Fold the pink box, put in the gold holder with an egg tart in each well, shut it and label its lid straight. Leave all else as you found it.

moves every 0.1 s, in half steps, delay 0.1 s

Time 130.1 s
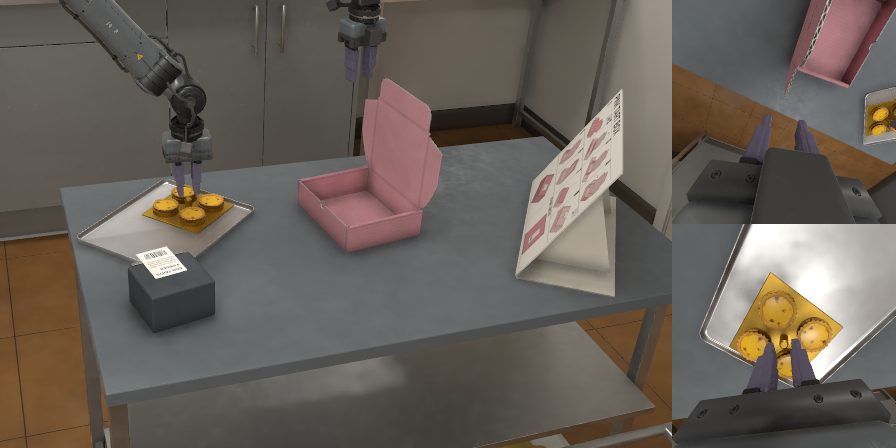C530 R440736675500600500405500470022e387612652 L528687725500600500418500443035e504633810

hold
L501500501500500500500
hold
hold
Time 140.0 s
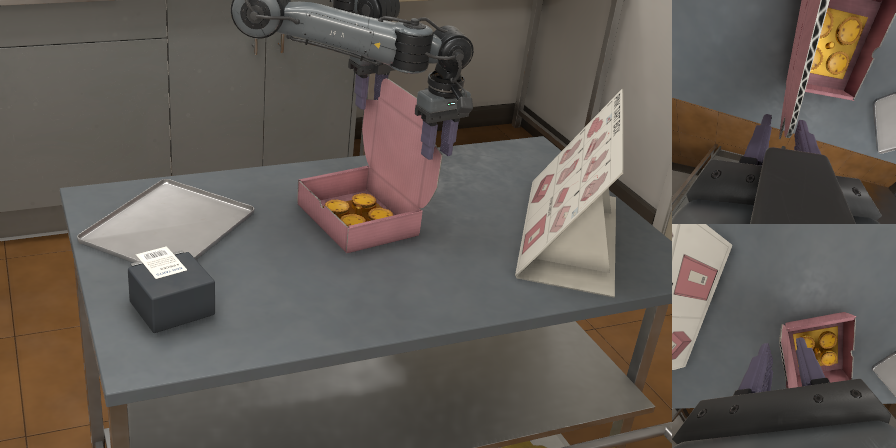C530 R565698660500600499412500452035e477631666 L534699716500600500412500452035e499636797

hold
R500500500500500500493 L500500500500500500493
hold
hold
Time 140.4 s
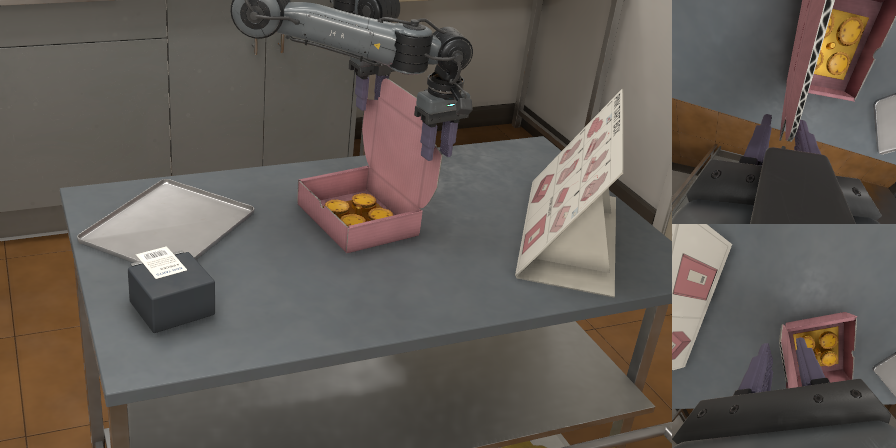C530 R565699660500600499412500452035e476631666 L534699716500600500412500452035e499636797

R501498499500500500493
L500500500500500500493
R500500500500500500493
L500500500500500500493
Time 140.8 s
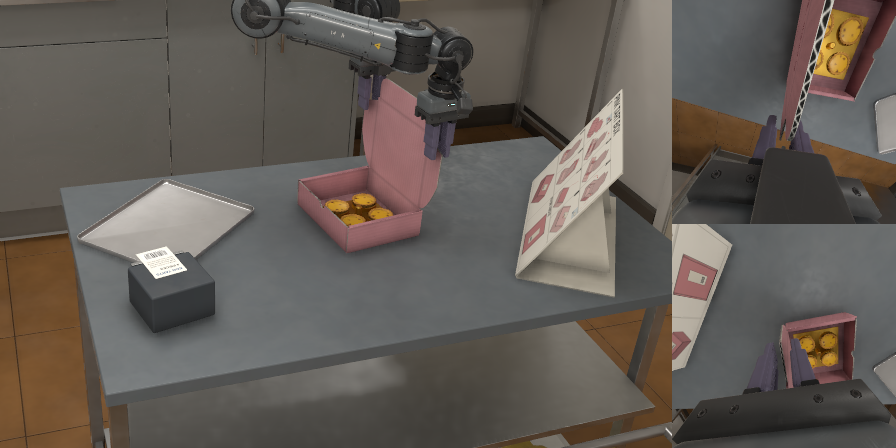C530 R565699659500600499412500452022e477631666 L534699716500600500412500452022e499636797

R500500500500500500494
R500500500 L500500500500500500494
R500500500500500500497
L500500500500500500497
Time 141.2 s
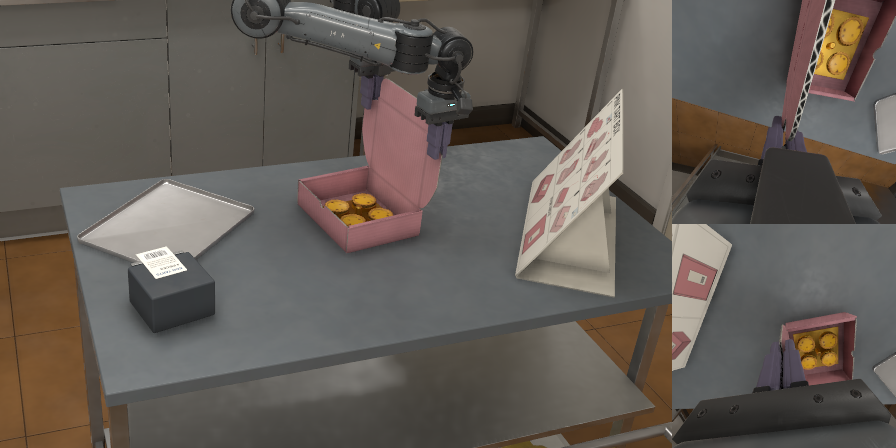C530 R565699659500600499412500452007e477631666 L534699716500600500412500452008e499636797

hold
R500500500501502499500 L500500500500498500497
R496500498501516499497 L496500498500484500500
R492500497500530500500 L493500495500468500500
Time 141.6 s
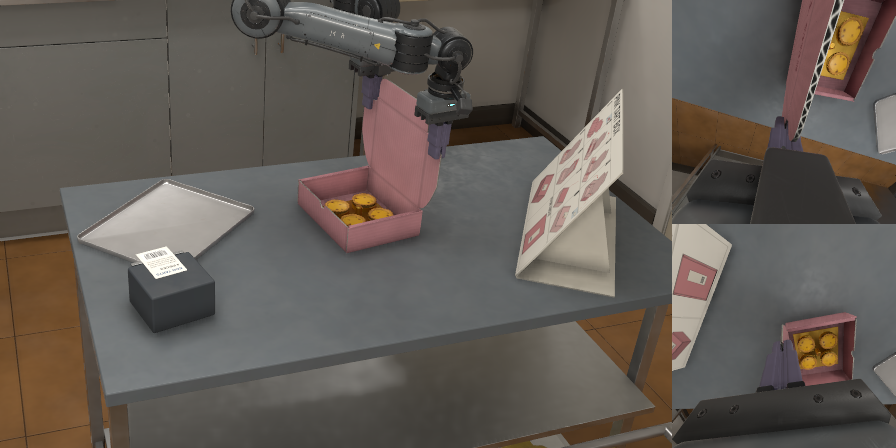C530 R565699659500600499412500452002e476631666 L534699716500600500413500451002e499636797

R492500497501538501500 L492500494500462500504
R490500498500540500504 L493500493500462500500
R490500498500538500500 L492500491500462500500
R489500500500538500500 L492500491500460500500
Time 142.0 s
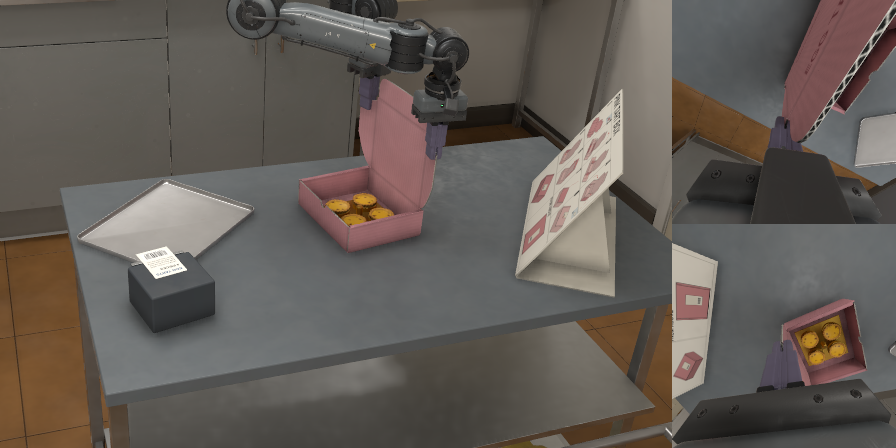C530 R563699659500600499403500477002e474632667 L532699715500600500428500431002e500636796

R487500498500540500500 L491500490500460500500
R483500496500540500500 L489500488500462500500
R485500498500538500500 L491500487500462500500
R487500501500538500500 L493500490500462500500
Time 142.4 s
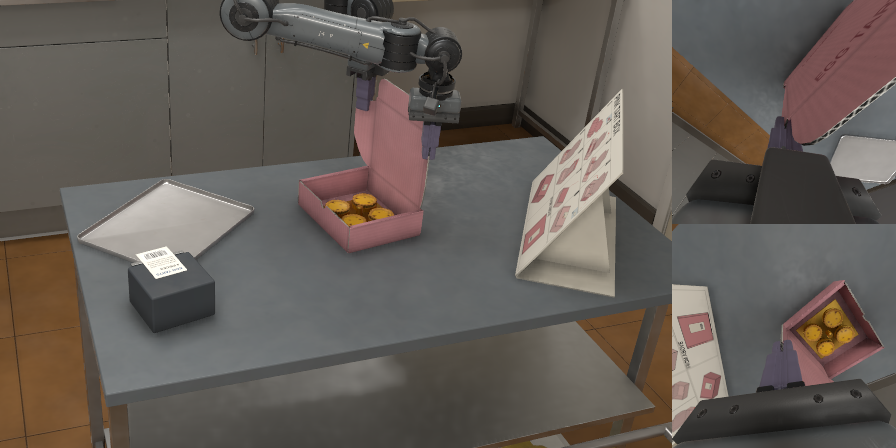C530 R560699658500600500400500506002e471633669 L530699713500600500451500413002e502637794

R490500504500538500500 L498500491499462501500
R490500504500538500500 L496500490499462501500
R490500504501538501500 L498500489500462500500
R491500505501538501500 L500500489500460500500
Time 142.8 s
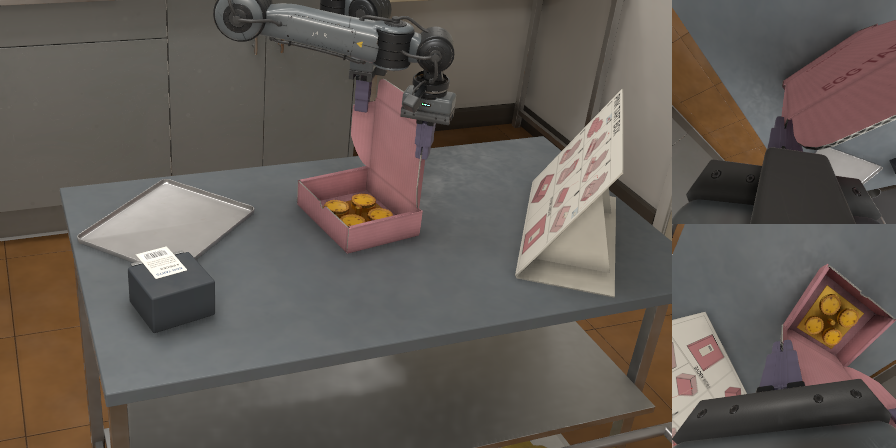C530 R558699659501600499406501534002e468634670 L529699710500600500478500402002e503637791

R493500507500538500500 L500500489500462500500
R491500505500538500500 L500500489500462500500
R491500505500538500500 L500500489500462500500
R493500507500540500500 L500500489500462500500
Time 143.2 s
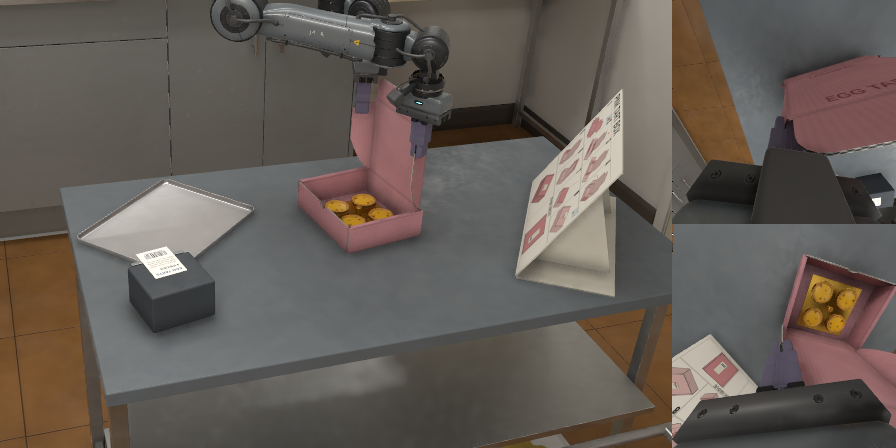C530 R556699660500600499420501560002e466635671 L529699708500600501508501400002e505638787

R493500510500540500500 L502500490500462500500
R494500508500538500500 L505500490499462501500
R494500508501538499500 L505500490499462501500
R494500508501538499500 L505500490500462500500
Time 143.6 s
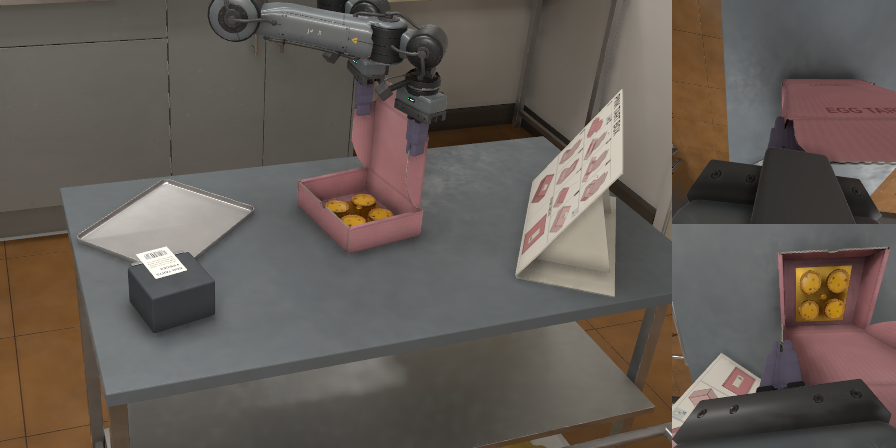C530 R554699661500600499441501581002e465635672 L530699706500600500536500407002e506638783

R495500510501538499500 L505500490500462500500
R497500511500538500500 L505500490499462501500e495500488
R498500510500538500500 L506500492499462501500e493500493
R498500510501532499514 L506500495500466500514e494500497
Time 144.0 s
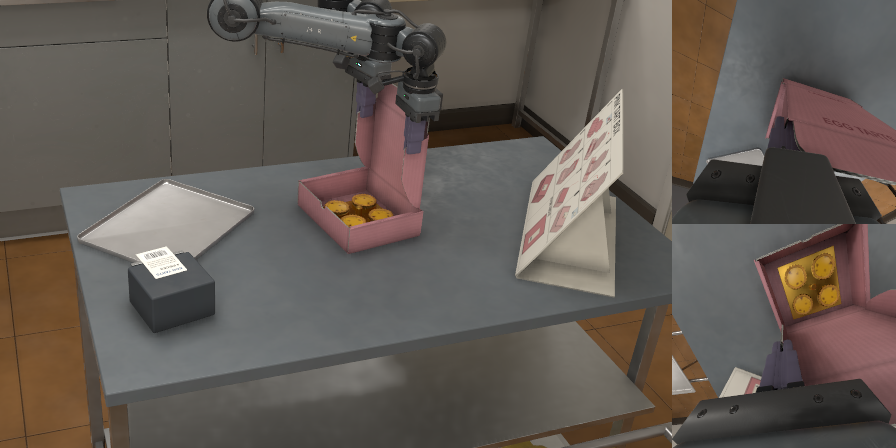C530 R553699663500600499467501594002e464635673 L531699704500600501562500421002e507638780

R499500501501506499500 L501500499500492500500
R502500496500478500500 L496500504500524500500
R503500492500464500500 L493500507499536501500
R503500492500462500500 L494500508499538501500
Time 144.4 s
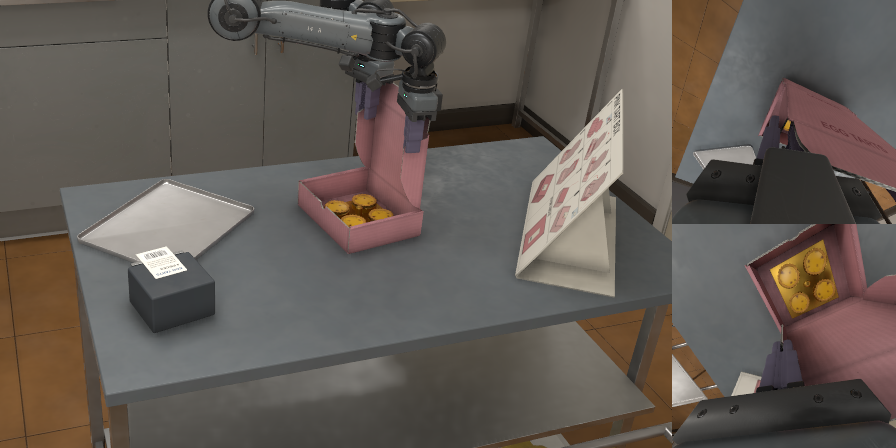C530 R553699664500600500472500596002e464635673 L531699704500600501566500425016e507638781

R503500489500462500500 L494500508500538500500
R505500490500462500500 L495500510500538500500
R506492492499462499500 L497492508500538500500
R506486492499462499500 L495486510500538500500
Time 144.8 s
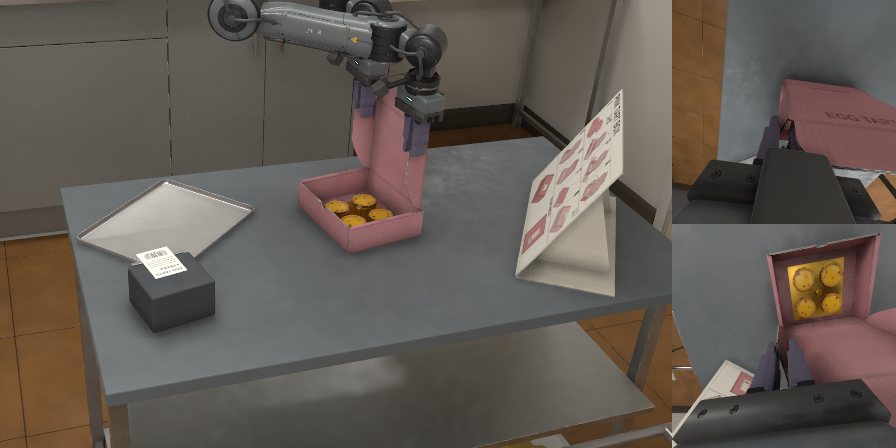C530 R554699662500600500445500584016e465635672 L530699705500600500541500409016e505638785

R509482492500462500500 L498482510500538500500
R509480492500462500500 L498482510500538500500
R509478495500462500500 L500478508500538500500
R507476493500462500500 L498474510500538500500
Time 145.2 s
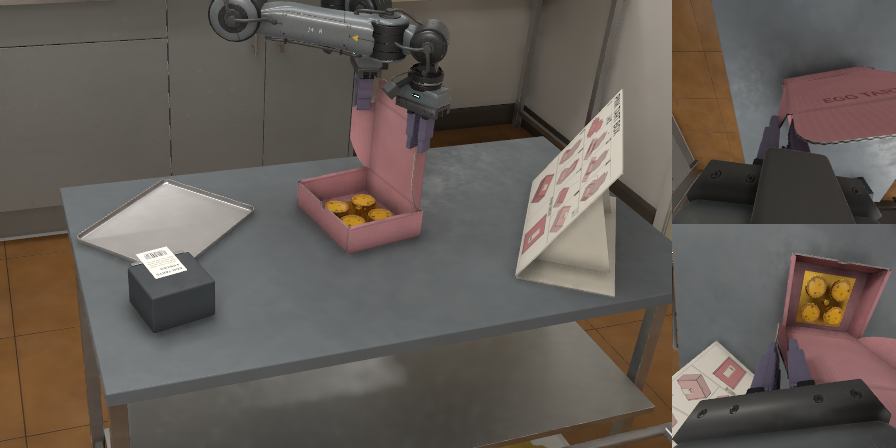C530 R556695660500600500423501564016e465635671 L529695708500600500513500401016e508637790

R509472495500462500500 L501474510500538500500
R509474498500462500514 L501476510500538500494
R510482496500462500500 L502480511500538500500
R510488496501462501500 L502486511501538501494
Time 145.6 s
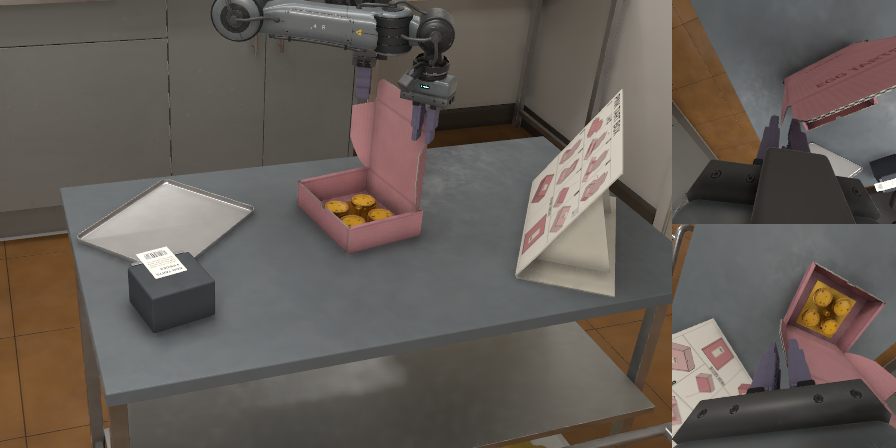C530 R557689659501600500408501539016e467634670 L529690710501600500483500401016e511636794

R510490496501464501500 L502490509501538501496
R510490496500464500500 L505492509500536500500
R508496500500462500500 L504496510500536500497
R510500502500462500500 L505500509500538500500
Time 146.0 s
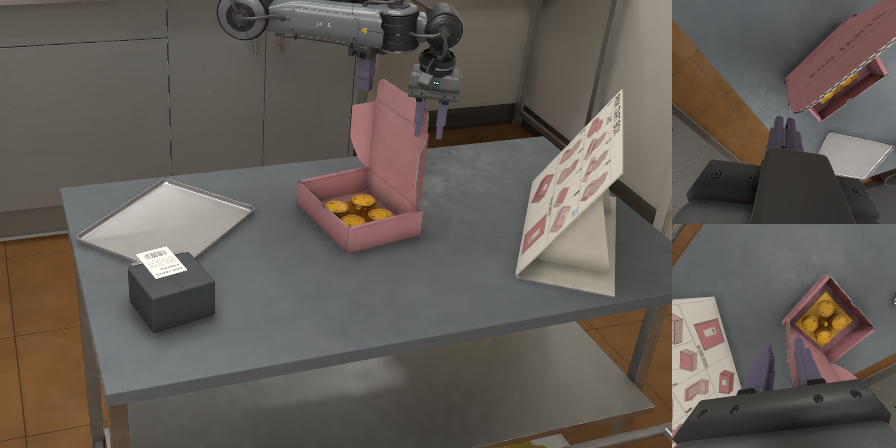C530 R560687658500600500401500511030e470634671 L530687712500600500456501410004e510636797

R511498500500462500500 L507500507500538500500
R511498500500462500500 L507500507500534500500
R510500502500462500500 L504500504500520500500
R510500502500462500500
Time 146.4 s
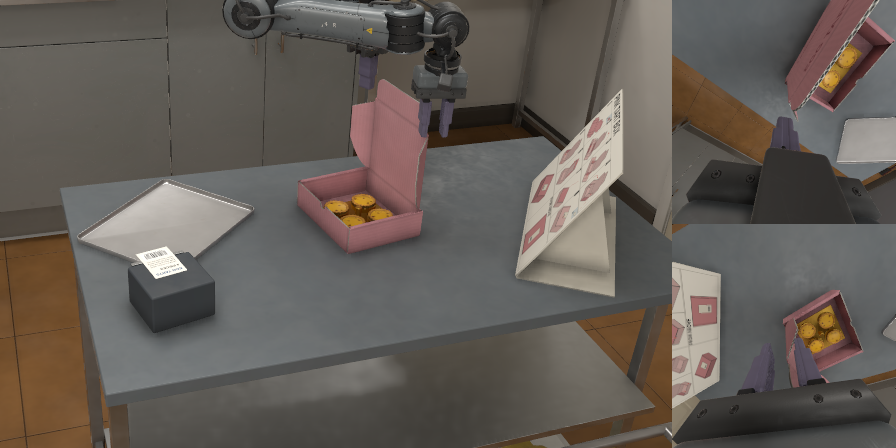C530 R562687658500600500402500481030e473633670 L531687714500600500433501426000e508636799

R510500502500462500500
R508500503500466500500 L500500500500500500500
R504500504500480500500
R501500501
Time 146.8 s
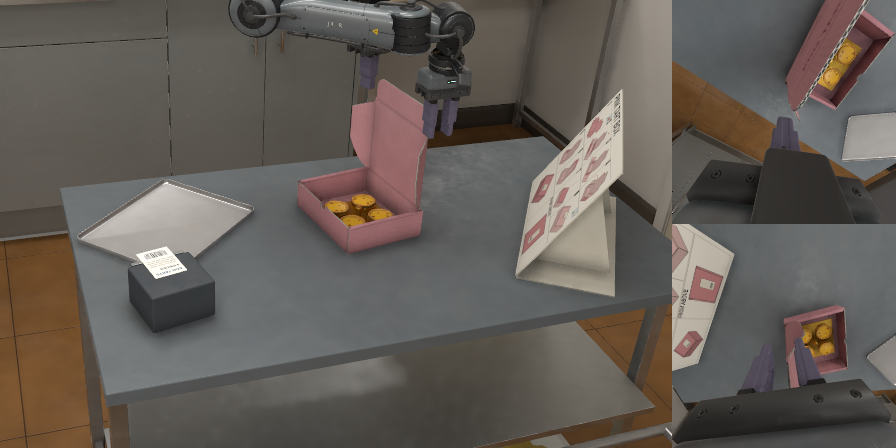C530 R564687659500600500411500454030e476632670 L531687714500600500430500428000e507636799

hold
R500500500500500500500
R498500504
R489502521
R477502540500498500500
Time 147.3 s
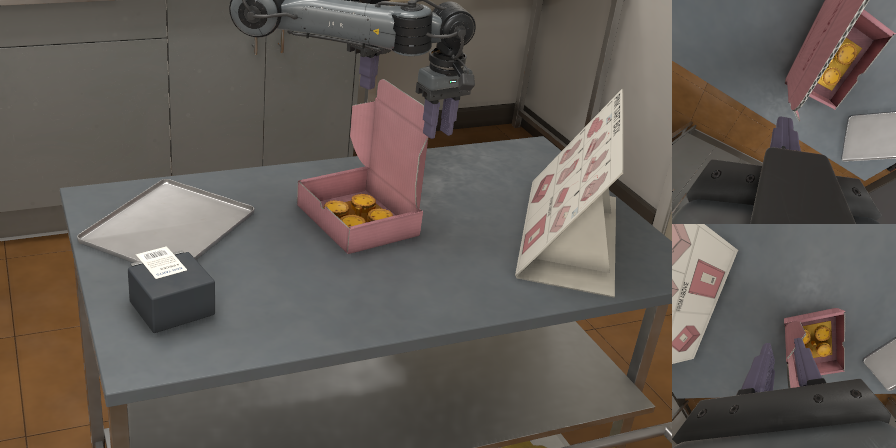C530 R564687659500600500412500452030e476632670 L531687714500600500430500428000e507636799

R468502551 L499500501
R468502554501498499500
R473502547
R479500539500498500500
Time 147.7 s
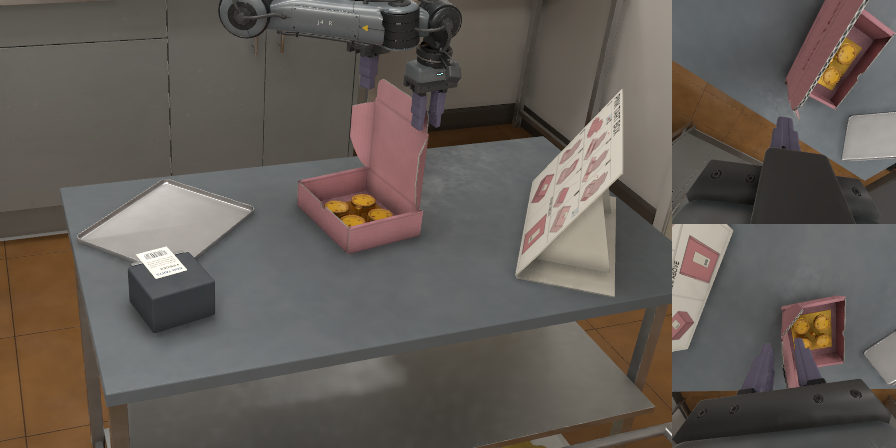C530 R558687670500600500413500451030e469634674 L531687714500600500430500428000e507636799

R488500522
R495500507
hold
R500500500500500500493
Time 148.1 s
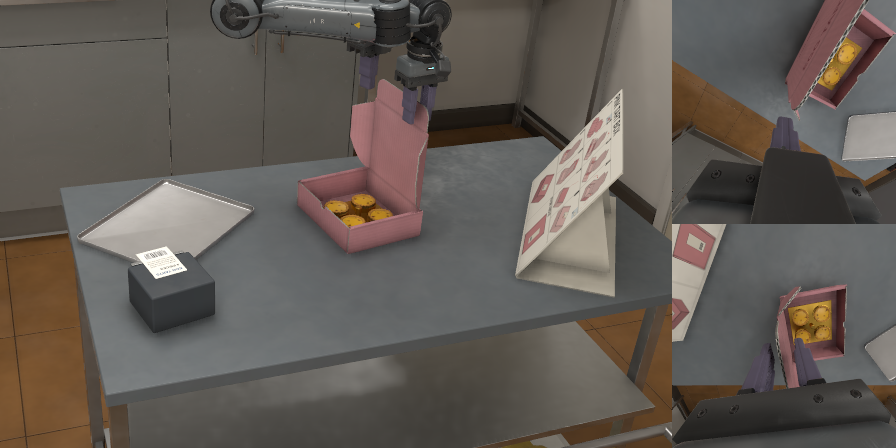C530 R555687675500600500413500450030e466635676 L531687714500600500430500428000e507636799

R500500500
hold
R500500500500500500493
R500500500
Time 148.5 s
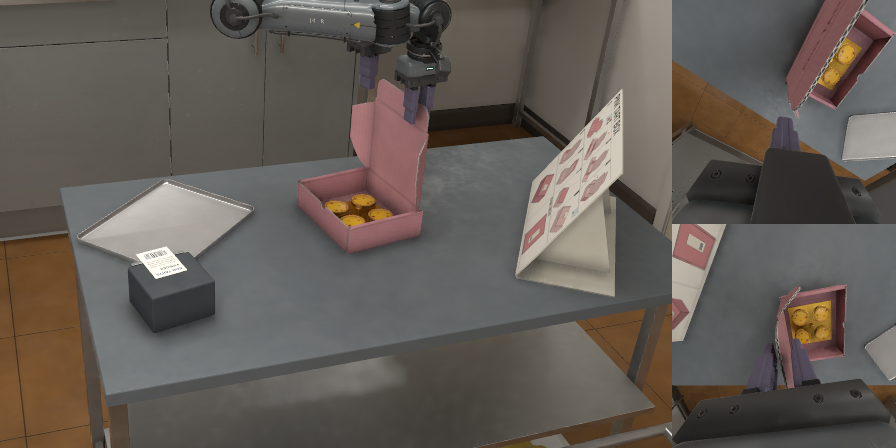C530 R555687675501600500413500450018e466635676 L531687714500600500430500428000e507636799

R500500500500500500493
hold
R500500500500500500496
hold
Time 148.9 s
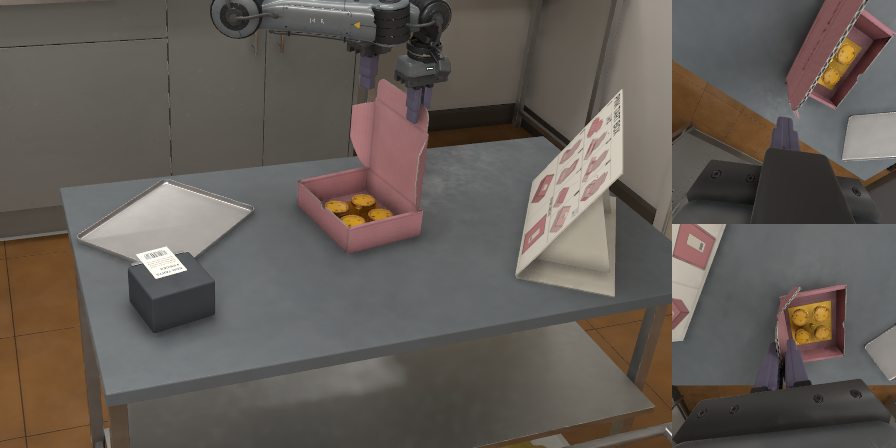C530 R555687675501600500413500450007e466635676 L531687714500600500430500428000e507636799

R500500500500500500497
hold
hold
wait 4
Re513496505
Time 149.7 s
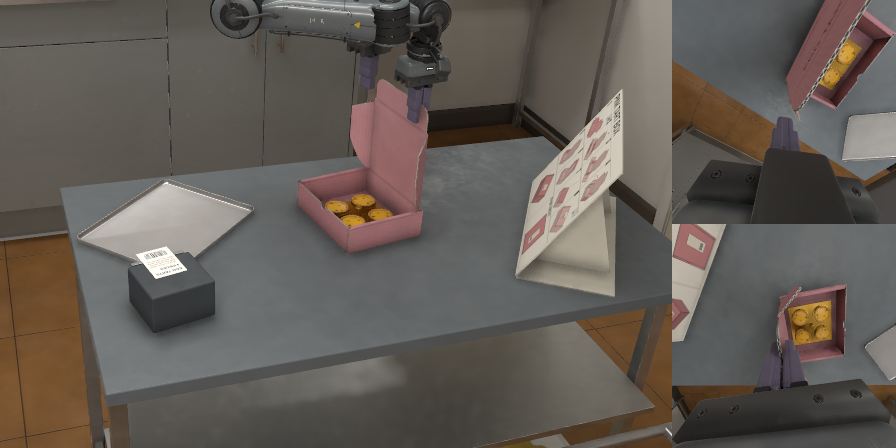C530 R555687675501600500413500450007e466635676 L531687714500600500430500428000e507636799

hold
R501502499e515496505
R500504500
R499506499503500497500
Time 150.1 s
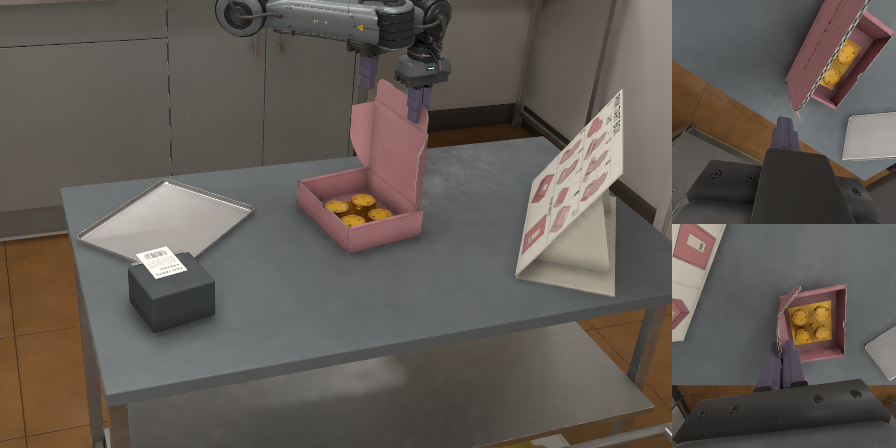C530 R555687675501600500413501450007e468634677 L531687714500600500430500428000e507636799

R497508497509500483500
R494508497515500472500
R493508495520500468500
R494510497520500465500
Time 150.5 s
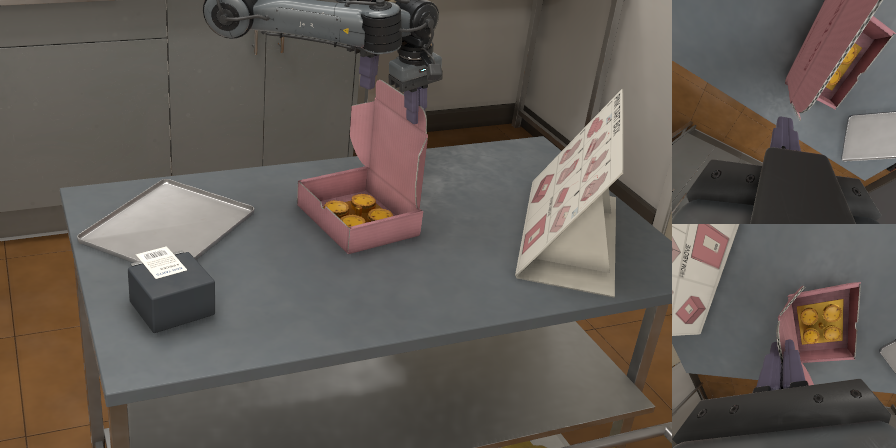C530 R554687675515599508415517451007e463636678 L531687714500600500430500428000e507636799

R496510498518500467500
R496510496518500467500
R497510497520500465500e448504502
R497512497520500465500e450502505
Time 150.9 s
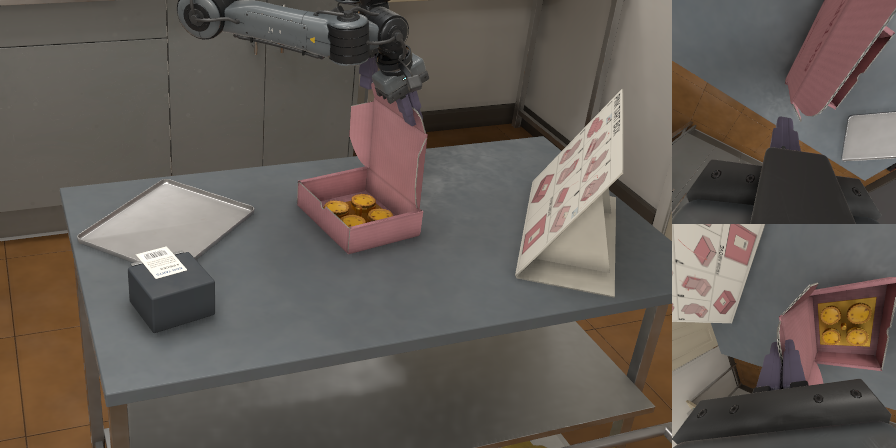C530 R554687674536591520421541454007e451637679 L531687714500600500430500428000e507636799

R497512497518500467500
R496512496520500468500
R497512497518500467500
R497512497518500467500
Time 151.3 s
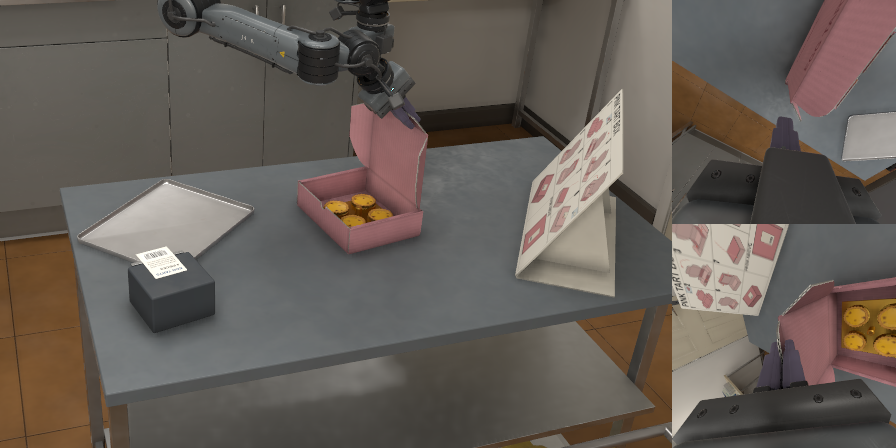C530 R553688674559573534437569464007e442637680 L531687714500600500430500428000e507636799

R497512497520500468500
R497510497520502468500e493498501
R499510499518502467500
R500510500518500467500
